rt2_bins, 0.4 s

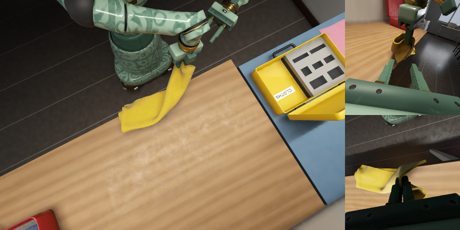R 512 30 165, -1 -19 -98, 3 98 -19, 5. L 469 182 167, 34 -91 -25, -94 -35 0, 39. Base. Camera 797 -168 874, -17 10 -98, 51 86 -1

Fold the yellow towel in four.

0 119 130 128 128 128 128 249 128 128 128 128 128 128 165 128 128 128
